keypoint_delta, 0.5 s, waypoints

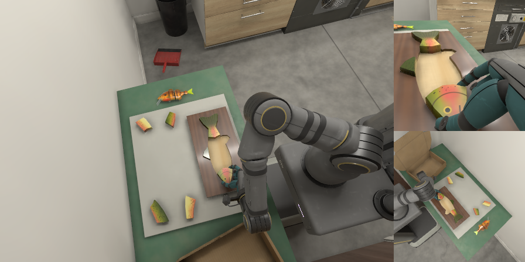R 58 797 155, -56 77 30, 46 -1 89, 34, tips 13 8 105, 13 71 106, 6 38 53. Base. Camera 838, -6 92 39, 100 7 0

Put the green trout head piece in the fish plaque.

R500500500497500496501500504t500496500i500503500m500499501 B500500500
